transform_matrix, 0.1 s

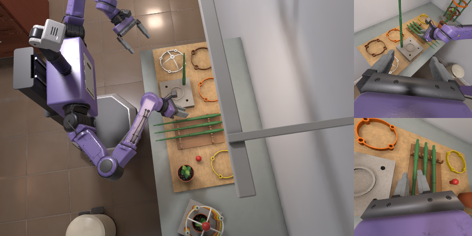R 572 -243 96, 73 -14 -67, 23 -87 43, 25. L 412 42 309, 52 -62 -59, -76 -65 0, 94. Base. Camera 498 -697 1477, 2 30 -95, 99 -14 -2
right matrix: 0.643 0.232 0.730 0.572 0.470 -0.872 -0.138 -0.243 0.605 0.432 -0.669 0.096; gripper: 0.025
left matrix: 0.379 -0.764 0.523 0.412 -0.449 -0.645 -0.618 0.042 0.809 -0.001 -0.588 0.309; gripper: 0.094
base: 0.000 0.000 0.000

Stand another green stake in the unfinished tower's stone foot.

right matrix: 0.683 0.045 0.729 0.583 0.243 -0.955 -0.168 -0.253 0.689 0.292 -0.663 0.079
left matrix: 0.379 -0.764 0.522 0.412 -0.449 -0.645 -0.618 0.042 0.809 -0.001 -0.588 0.309
base: 0.000 0.000 0.001
